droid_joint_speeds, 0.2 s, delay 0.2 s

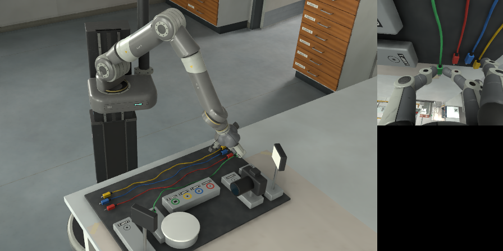R joints -43 42 3 110 -107 -31 -27, 374 493 63, -15 48 -87, -94 -35 -4, 10, tips 0 -18 175, 30 101 173, 0 15 177, -30 101 174. Torso joints 889. Base. Camera 1839 -154 1285, -79 23 -57, 25 97 4

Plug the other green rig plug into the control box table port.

[-0.20, -0.18, -0.23, 0.01, -0.29, -0.15, 0.47, 1.00, 0.000, 0.021, -0.009, 0.000, 0.009, -0.004, 0.000, -0.032, -0.014, 0.000, 0.017, -0.009, 0.000, 0.000, 0.000, 0.00]
